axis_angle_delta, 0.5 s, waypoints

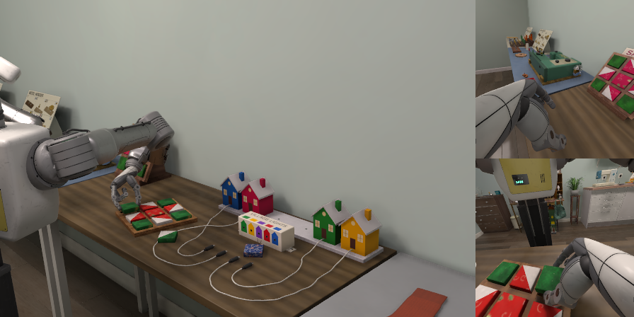R 520 -38 46, -35 -51 -78, -80 60 -3, 33, tips 13 17 134, 17 84 135, 7 48 68, -11 47 60. L 535 285 140, 51 -35 -79, -53 -85 3, 38, tips 13 -14 134, 16 -88 135, 7 -47 80, -11 -43 71. Base. Camera -885 -1223 745, 85 44 -29, 45 -89 -5

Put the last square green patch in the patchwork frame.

right position: 0.1 0.0 -1.2; rotation: -0.08 0.11 -0.99 0.4; gripper: 1.7; thumb: -0.2 1.4 -0.2; index: 0.0 -1.4 -0.2; middle: 0.0 0.0 0.0; ring: 0.0 0.0 0.0
left position: 0.0 0.0 0.0; thumb: 0.1 0.0 0.0; index: 0.0 0.1 0.0; middle: 0.0 0.0 0.0; ring: 0.0 0.0 -0.1
base: 0.0 0.0 0.0
